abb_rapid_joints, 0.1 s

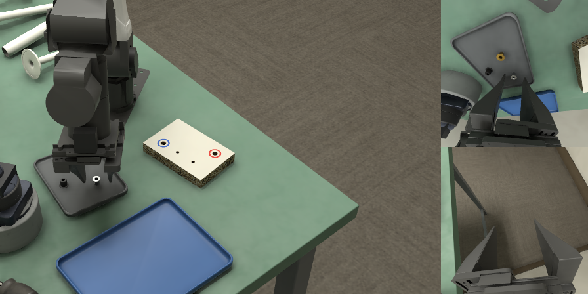R joints -43 -20 141 44 46 91, 320 -337 920, 61 38 -69, 70 -67 25, 75. L joints 79 -17 141 41 92 4, 99 102 824, 8 -25 -96, 97 25 1, 35. Camera 379 -532 1513, -12 73 -68, 98 20 5
T_ROB_R: MoveAbsJ [-43.0,-19.9,140.6,44.1,45.8,90.9], vmax, fine, tool0;
T_ROB_R: g_MoveTo 75.0;
T_ROB_L: MoveAbsJ [79.4,-17.2,140.8,41.0,91.6,3.8], vmax, fine, tool0;
T_ROB_L: g_MoveTo 35.0;

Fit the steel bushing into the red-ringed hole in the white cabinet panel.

T_ROB_L: MoveAbsJ [79.8,-17.3,141.0,41.0,91.6,3.8], vmax, fine, tool0;
